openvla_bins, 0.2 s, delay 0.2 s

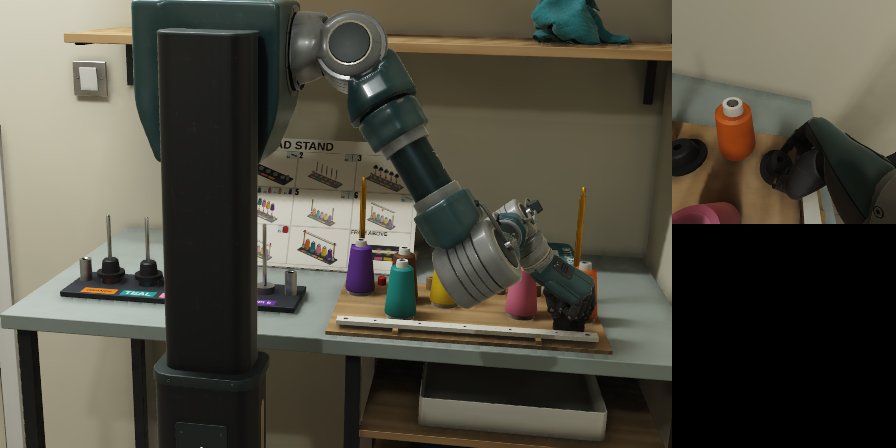R 422 166 1593, 13 81 58, 91 14 -39, 17, tips 15 23 124, 15 66 125, 7 45 63, -10 43 56, -22 41 51. Base. Camera 602, 2 -97 -26

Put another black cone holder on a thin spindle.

119 116 125 128 109 123 6 128 128 128 128 128 128 128 128 128 128 128 128 128 128 128 128 128 128
